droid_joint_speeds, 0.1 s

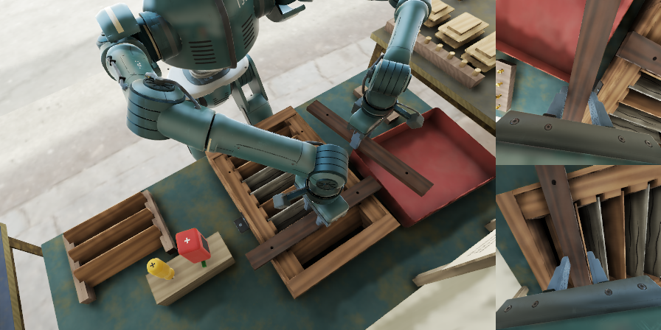R joints 107 4 -123 61 -59 72 -43, 565 -32 106, 2 0 -100, -100 0 -2, 33. L joints 95 44 -95 100 -87 88 -114, 468 190 107, -1 0 -100, 17 -99 0, 39. Torso joints 336. Base. Camera 708 -236 743, -46 19 -87, 51 86 -8

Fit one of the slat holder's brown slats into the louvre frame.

[0.41, 0.77, -0.22, 1.36, -0.43, -0.60, 0.49, 0.78, -0.03, -0.43, 0.02, -0.36, 0.03, 0.00, 0.94, 0.73, 0.000, 0.000, 0.000, 0.00]
